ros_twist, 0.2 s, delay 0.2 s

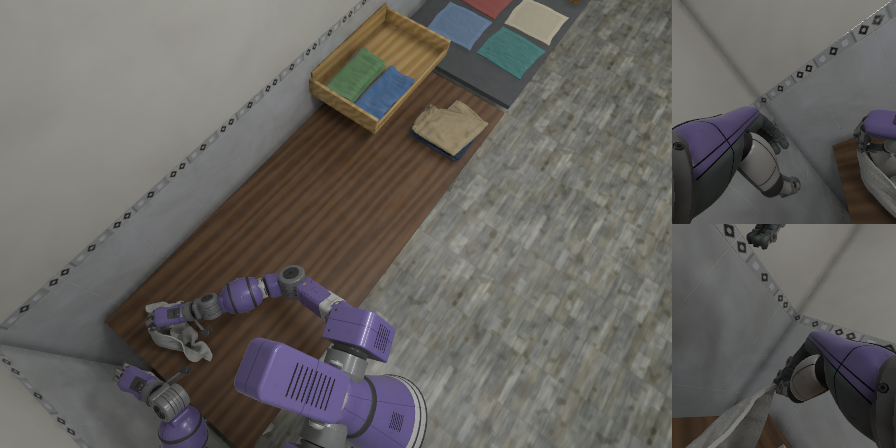R 729 -15 160, 61 36 -70, 60 36 71, 0, tips 15 44 123, 23 49 125, 7 48 126, -12 47 122. L 636 124 312, 41 -2 -91, -91 4 -41, 44, tips 15 -17 124, 21 -76 125, 4 -76 125, -12 -77 122. Base. Camera 82 20 1583, 11 -39 -91, -95 -32 2

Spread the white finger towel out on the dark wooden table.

right_twist: {linear: {x: -0.036, y: -0.019, z: 0.090}, angular: {x: -0.05, y: 0.04, z: -0.12}}
right_gripper: {position: 0.000}
right_thumb: {thumb_x: 0.000, thumb_y: 0.000, thumb_z: 0.000}
right_index: {index_x: 0.000, index_y: 0.000, index_z: 0.000}
right_middle: {middle_x: 0.000, middle_y: 0.000, middle_z: 0.000}
right_ring: {ring_x: 0.000, ring_y: 0.000, ring_z: 0.000}
left_twist: {linear: {x: 0.000, y: 0.000, z: 0.000}, angular: {x: 0.00, y: 0.00, z: 0.00}}
left_gripper: {position: 0.045}
left_thumb: {thumb_x: 0.000, thumb_y: 0.000, thumb_z: 0.000}
left_index: {index_x: 0.000, index_y: 0.000, index_z: 0.000}
left_middle: {middle_x: 0.000, middle_y: 0.000, middle_z: 0.000}
left_ring: {ring_x: 0.000, ring_y: 0.000, ring_z: 0.000}
cmd_vel: {linear: {x: 0.000, y: 0.000}, angular: {z: 0.00}}
